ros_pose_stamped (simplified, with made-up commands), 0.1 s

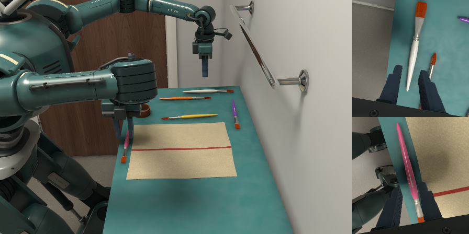R 276 27 41, -1 3 -100, 100 0 -1, 27. L 541 363 87, 1 0 -100, -3 -100 0, 27. Base. Camera 451 -951 679, -2 86 -51, 100 0 -3
right_pose: {position: {x: 0.2758, y: 0.0274, z: 0.0405}, orientation: {x: -0.706, y: -0.708, z: -0.007, w: 0.013}}
right_gripper: {position: 0.0269}
left_pose: {position: {x: 0.5408, y: 0.3630, z: 0.0875}, orientation: {x: -1.000, y: 0.013, z: -0.005, w: 0.002}}
left_gripper: {position: 0.0268}
base: {forward: 0.0000, left: 0.0000, turn_left: 0.000}

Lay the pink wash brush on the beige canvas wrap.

right_pose: {position: {x: 0.2756, y: 0.0272, z: 0.0380}, orientation: {x: -0.706, y: -0.708, z: -0.007, w: 0.013}}
left_pose: {position: {x: 0.5407, y: 0.3630, z: 0.0874}, orientation: {x: -1.000, y: 0.013, z: -0.005, w: 0.002}}
